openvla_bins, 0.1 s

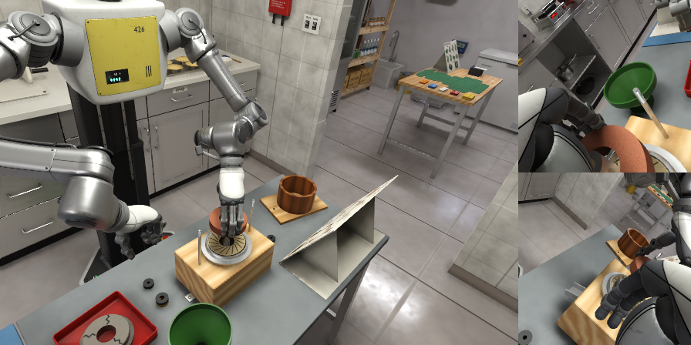R -278 172 775, -10 83 56, 55 -42 72, 46, tips 13 20 134, 26 82 136, 7 82 136, -11 44 71. L -95 129 921, -11 83 55, -20 -56 80, 98, tips 9 8 134, 26 -103 136, 7 -109 135, -11 -105 132. Base. Camera 865, 10 -83 -56

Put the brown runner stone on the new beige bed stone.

128 128 128 128 128 128 113 128 128 128 128 128 128 128 128 128 128 128 128 127 130 129 128 128 128 204 128 129 128 128 128 128 128 128 128 128 128 128 128 128 128
